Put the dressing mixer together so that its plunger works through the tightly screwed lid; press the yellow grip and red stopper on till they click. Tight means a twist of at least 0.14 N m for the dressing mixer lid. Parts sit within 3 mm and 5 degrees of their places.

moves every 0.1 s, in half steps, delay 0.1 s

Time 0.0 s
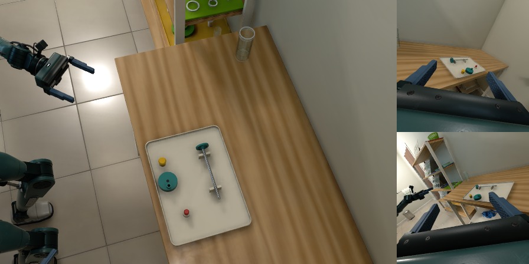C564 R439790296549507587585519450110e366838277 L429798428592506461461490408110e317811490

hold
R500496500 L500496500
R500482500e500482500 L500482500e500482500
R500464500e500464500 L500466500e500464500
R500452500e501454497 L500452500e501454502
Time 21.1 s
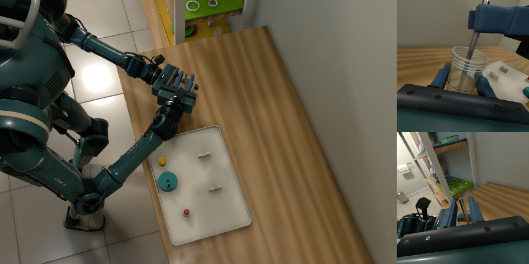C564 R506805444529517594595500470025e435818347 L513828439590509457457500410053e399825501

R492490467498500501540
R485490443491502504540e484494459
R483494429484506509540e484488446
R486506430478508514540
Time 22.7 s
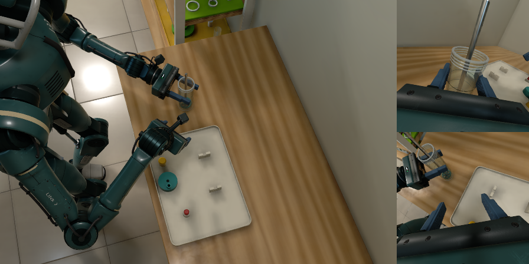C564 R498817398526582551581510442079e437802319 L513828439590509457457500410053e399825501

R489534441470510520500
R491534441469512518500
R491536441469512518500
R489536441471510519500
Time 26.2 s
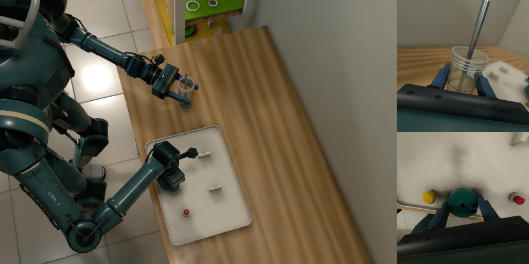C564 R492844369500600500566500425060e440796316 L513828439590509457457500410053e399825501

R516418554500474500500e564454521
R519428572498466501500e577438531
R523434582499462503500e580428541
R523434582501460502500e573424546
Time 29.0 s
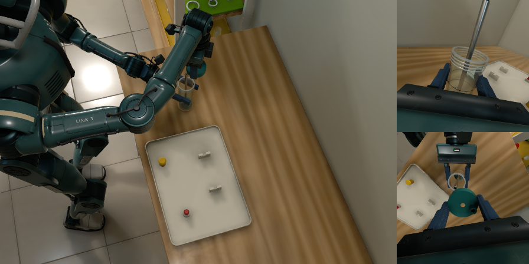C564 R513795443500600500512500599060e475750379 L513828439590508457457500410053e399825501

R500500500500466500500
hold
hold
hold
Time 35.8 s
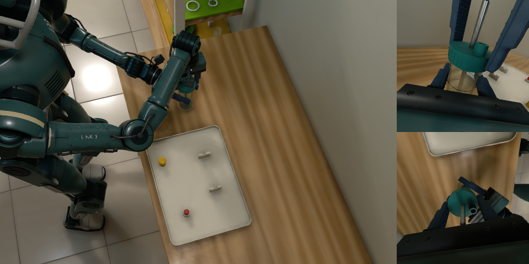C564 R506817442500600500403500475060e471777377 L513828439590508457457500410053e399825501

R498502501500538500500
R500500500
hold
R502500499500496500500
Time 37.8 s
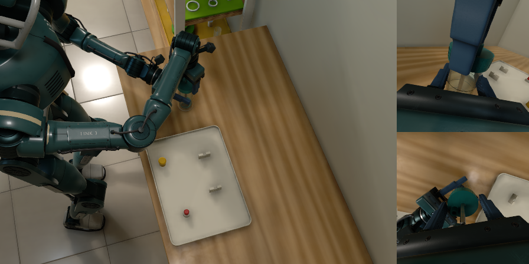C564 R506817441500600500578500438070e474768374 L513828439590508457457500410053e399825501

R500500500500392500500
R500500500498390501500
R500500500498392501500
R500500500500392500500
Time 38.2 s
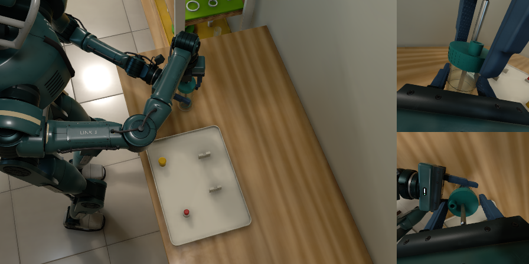C564 R506817441500600500599500512070e475766373 L513828439590508457457500410053e399825501

R500500500500392500500
R500500500500392500500
R500500500498392501500e501496502
R502500499498390501500
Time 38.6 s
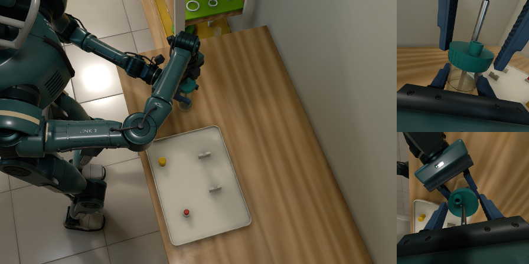C564 R506817442500600500561500579070e475763373 L513828439590508457457500410053e399825501

R500500500500390500500
R500498500500394500500
R500500500498412501500
R501500502498432501500
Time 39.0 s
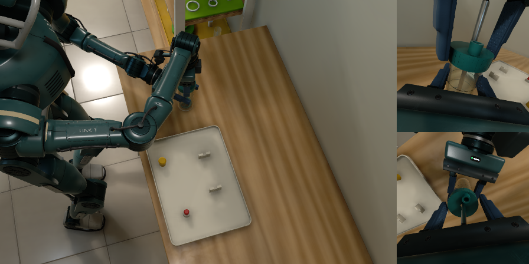C564 R506817441500600500486500599070e476762373 L513828439590508457457500410053e399825501

R500500500500462500500
R500500500
hold
hold
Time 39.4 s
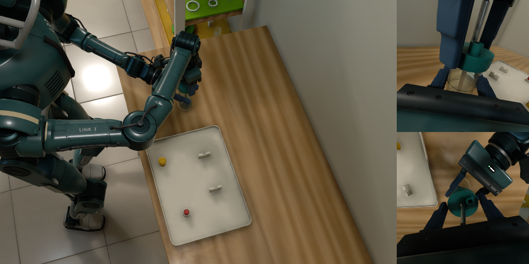C564 R506817441500600500455500589070e476761373 L513828439590508457457500410053e399825501

R500500500500500500487
hold
hold
hold
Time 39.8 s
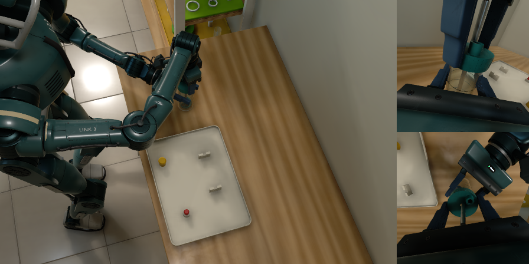C564 R506817442500600500455500589061e476761373 L513828439590508457457500410053e399825501

R500500500500512500500
R500500500500536500495
R500500500500562500500
R500500500500586500500
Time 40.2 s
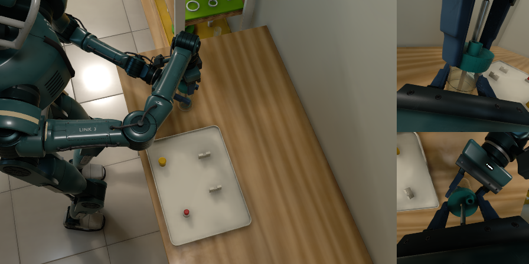C564 R506817442500600500465500594060e476761373 L513828439590508457457500410053e399825501

R500500500500598500500e496516502
R500500500502602499500
R500500500502604499500
R500500500502606499500
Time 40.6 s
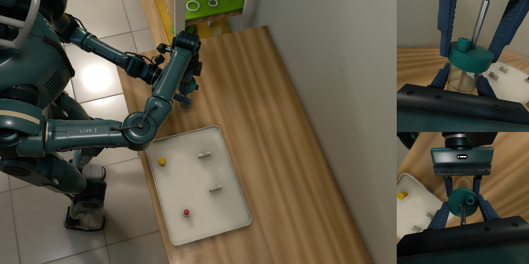C564 R506817442500600500532500595060e475764373 L513828439590508457457500410053e399825501

R500500500502606499500
R500500500502604499500
R500502500502602499500
R500502500500604500500
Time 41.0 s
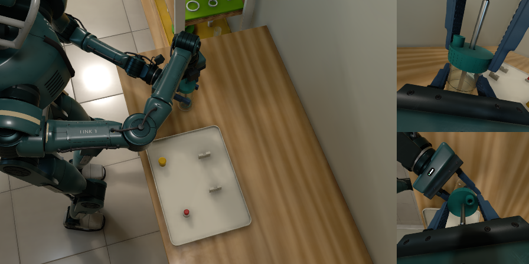C564 R506817441500600500589500545060e475765374 L513828439590508457457500410053e399825501

R500502500500604500500
R500502500500604500500
R500502500499604498500
R500502500499604498500
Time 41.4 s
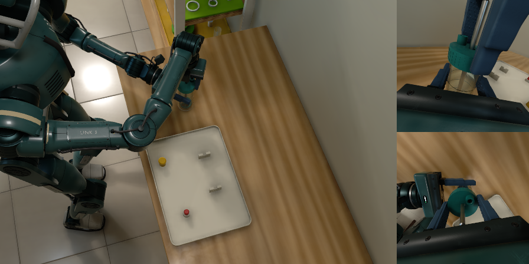C564 R506817442499600500596501471060e475767374 L513828439590508457457500410053e399825501

R500502500499604498500
R500502500499606498500
R500502500499606498500e495518504
R500502500500604500500
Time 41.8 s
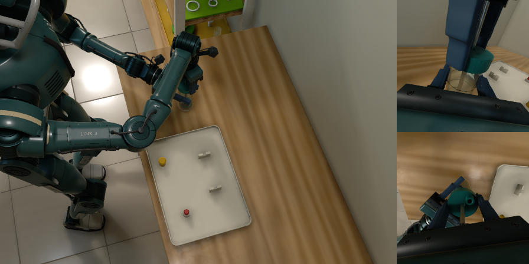C564 R506817442500600500549500413060e474769374 L513828439590508457457500410053e399825501

R500502500500604500500
R500502500500604500500
R500502500500598500500
R500502500500588500500
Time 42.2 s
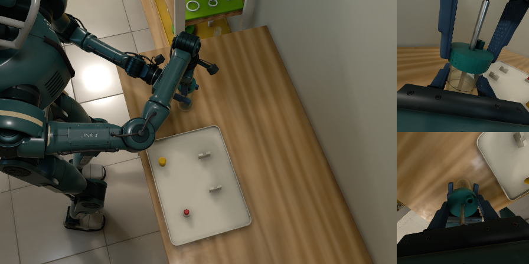C564 R506818442500600500475500403060e473772375 L513828439590508457457500410053e399825501

R500502500500574500500
R499502498500562500500
R500502500500550500500
R500502500500538500500
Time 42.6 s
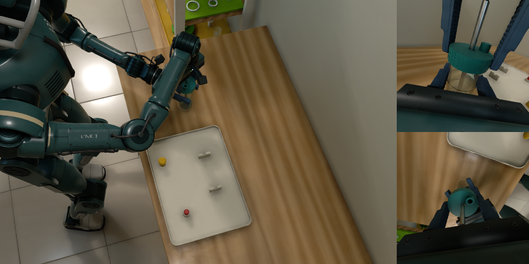C564 R506818442500600500427500432060e472774375 L513828439590508457457500410053e399825501

R500502500500530500500e496510506
R500502500500522500500
R500502500500514500500
R500502500500508500500
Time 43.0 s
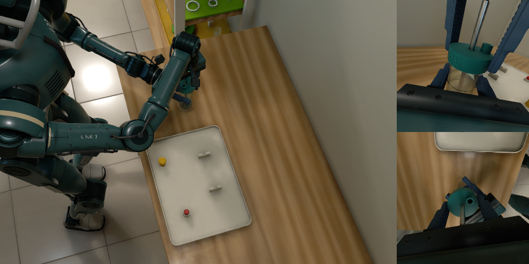C564 R506818442500600500414500449060e472776376 L513828438589508456456500410053e400824502

hold
hold
R500502500500504500512
hold
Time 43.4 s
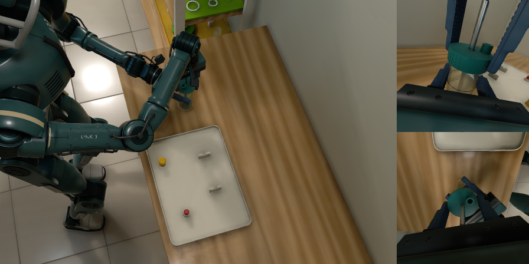C564 R506818442500600500413500451060e472776376 L513828438589508456456500410053e400824502

hold
hold
R500490500500500500500
R500472500
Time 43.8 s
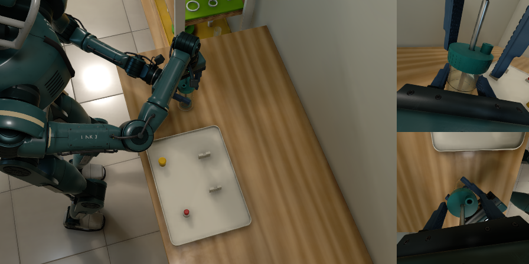C564 R506818442500600500412500452072e472776376 L514828439590508457457500410053e399825501

R500444500e515454495
R500418500500498500500e522424490
R499416487498490496471e520420476
R493436470498478490500e516434458
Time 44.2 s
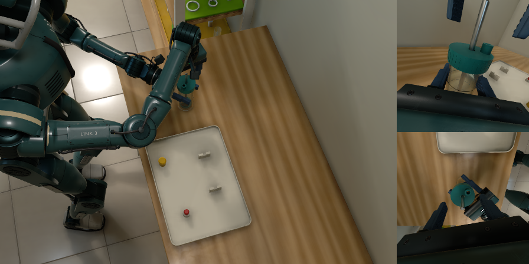C564 R506805441500600500413500451072e474767375 L514828439590508457457500410053e399825501

R488464459499468487500e510462445
R489484457498464486500
R489492457498464486500
R487494457496464486500
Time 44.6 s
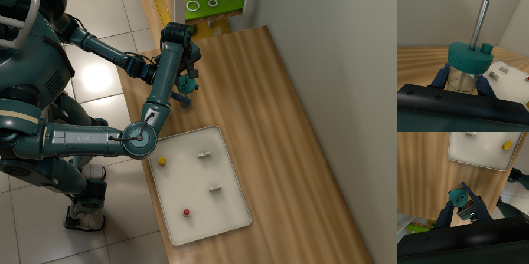C564 R503798433511599500427508432043e477758365 L513828439590508457457500410053e399825501

R487494457496464486500
R487496457498464486500
R490498458499466487500
R488502459496464486500
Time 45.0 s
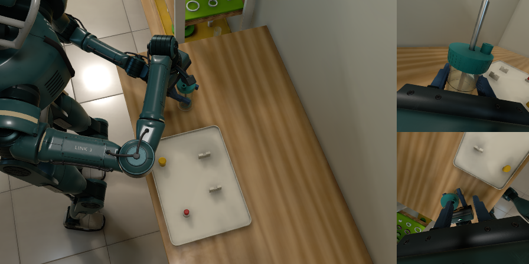C564 R501797424521598502449513415043e476758352 L513828439590508457457500410053e399825501

R488506459496464486500
R488510459498466486500
R487514457498466486500
R486520458496464486500
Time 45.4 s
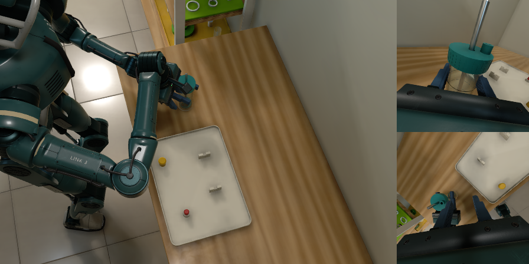C564 R498798415530595507474516405043e473759340 L513828439590508457457500410053e399825501

R486524460496464486500
R488528459498464486500e465524437
R488532459498466486500e461530437
R486536460498466486500
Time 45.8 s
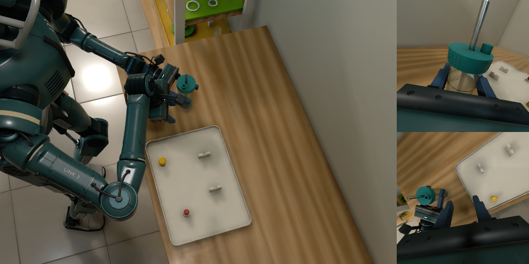C564 R495804406537592515502515401043e467762326 L513828439590508457457500410053e399825501

R486542460496464486500
R486546460496464486500
R486550458498464486500
R486552458498464486500
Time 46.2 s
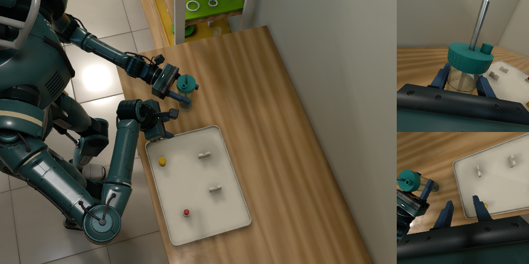C564 R492813398542588523529511405043e457766314 L513828439590508457457500410053e399825501

R485554461498464486500
R485552461498464486500
R485552461498466486500
R485550463497468488500
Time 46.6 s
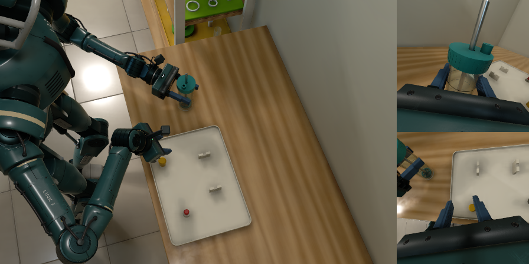C564 R489824389543584533554506416043e443769302 L513828439590508457457500410053e399825501

R488542468498472490500
R491530475499480492500
R494516487500488496500
R498506495499496498500
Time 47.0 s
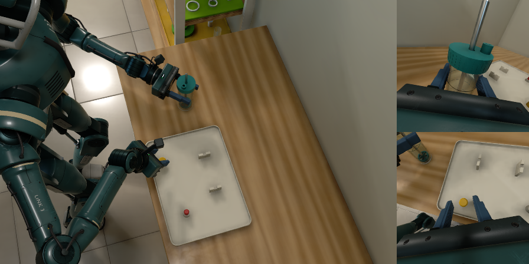C564 R486832383543581540568500427043e433768296 L513828439590508457457500410053e399825501

hold
R500500500
hold
R502508504500500500492
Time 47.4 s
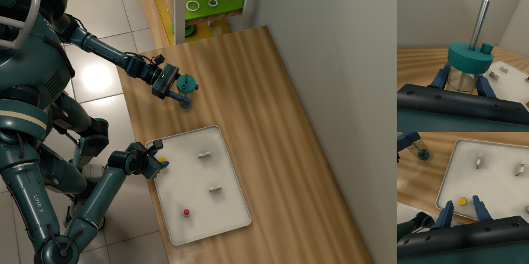C564 R486832383543581540569500427043e433768295 L513828439590508457457500410053e399825501

R501522508e512506508
R502536510
R505542511
R504540509
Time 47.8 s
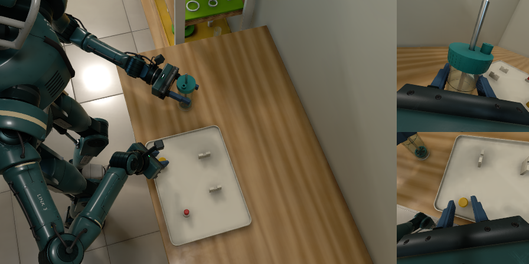C564 R487837385543581540569500427035e435770297 L513828439590508457457500410053e399825501

R504532509
R502526505
R504522505
R503516503
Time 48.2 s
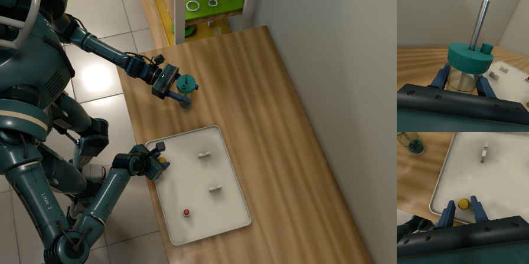C564 R488844386543581540569500427035e436774299 L513828439590508457457500410053e399825501

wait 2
R500500500
hold
R499500498
R501498497
R501498497500500500464
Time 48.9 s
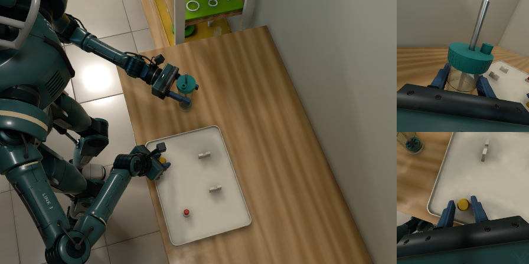C564 R488846387543581540569500427035e437775300 L513828439590508457457500410053e399825501

hold
hold
hold
R500490500
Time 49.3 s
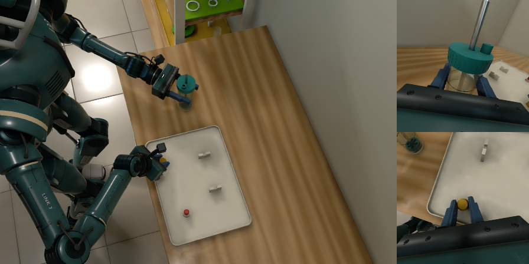C564 R488845386543581540569500427024e437775300 L513828439590508457457500410053e399825501

R500474500
R502448505
R505424515500498500500e512468497
R508412533e530468508
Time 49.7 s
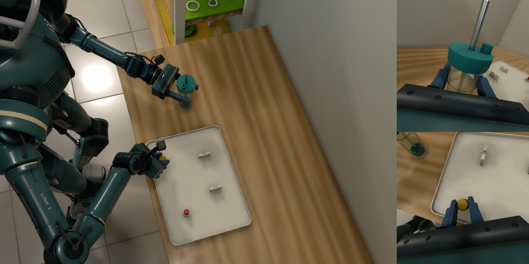C564 R488839387543581540569500427024e437773299 L513828439590508457457500410053e399825501

R514412555500496500500e548478524
R516414570501494502500e561482538
R518416573501494502500e567476547
R518420573500496500500
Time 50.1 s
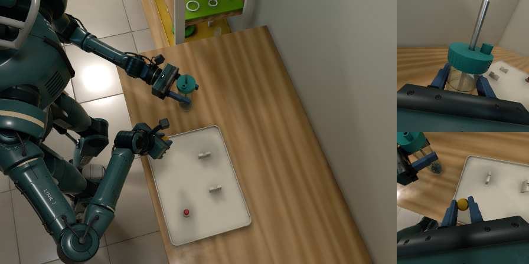C564 R491821397541581542571500430024e446767303 L513828439590508457457500410053e399825501

R519420577500494500500
R521424581500494500500
R522430584502494499500
R523444590502494499500
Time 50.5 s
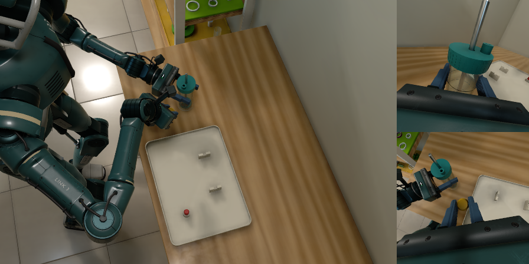C564 R495804413539581543574500432024e460762316 L513828439590508457457500410053e399825501

R522462593500494500500e552478586
R519478581500494500500
R515488559
R508494533502498499500
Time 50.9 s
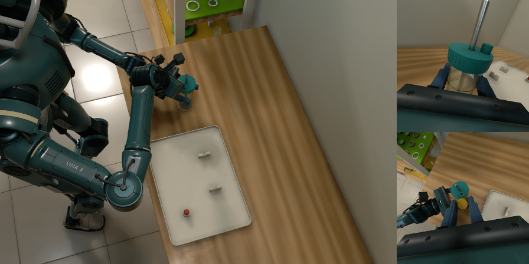C564 R500795432537581545577500436024e471757333 L513828439590508457457500410053e399825501

R504498514
hold
hold
hold
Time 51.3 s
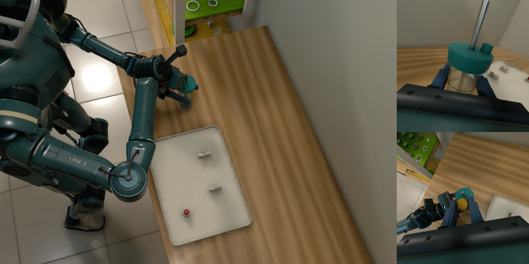C564 R501795436537581546577500437024e472757337 L513828439590508457457500410053e399825501

hold
R505500506
R514502516
R520504526
R522506530
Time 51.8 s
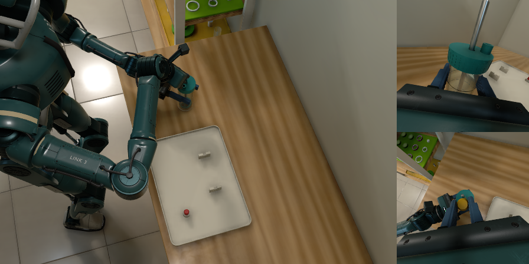C564 R503795438537581546577500437024e473758339 L513828439590508457457500410053e399825501

R520506524
R513506514
R505504506
hold
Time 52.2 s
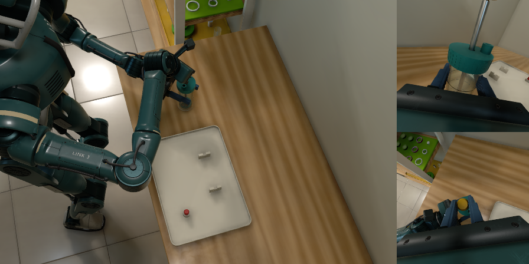C564 R506796443537581546577500437024e474758344 L514828439590508457457500410053e399825501

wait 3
R500502500
R500504500
R500508500
R500510500
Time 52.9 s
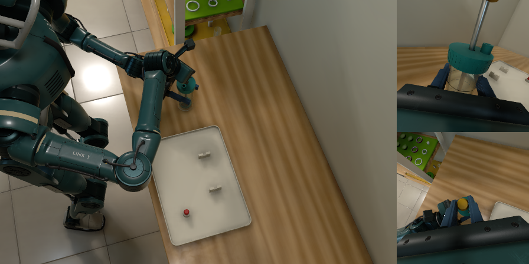C564 R506797443537581546577500437024e474759344 L513828439590508457457500410053e399825501

R500512500
R500512500
R500510500
R500510500
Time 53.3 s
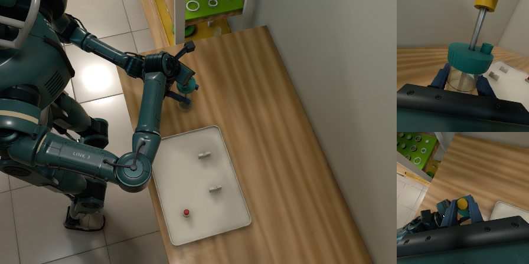C564 R506799443537581546577500437024e474760344 L513828439590508457457500410053e399825501

R500510500
R500514500
R500518500
R500524500
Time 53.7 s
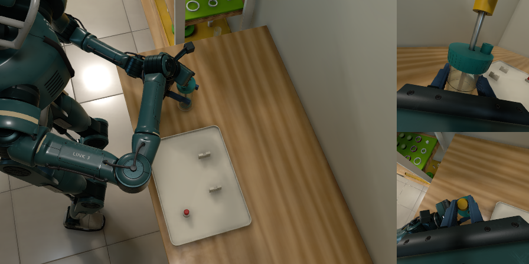C564 R506800443538580546577500437024e474761344 L513828439590508457457500410053e399825501

R500528500
R500530500
R499534498
R502502499498500501500 L503502501
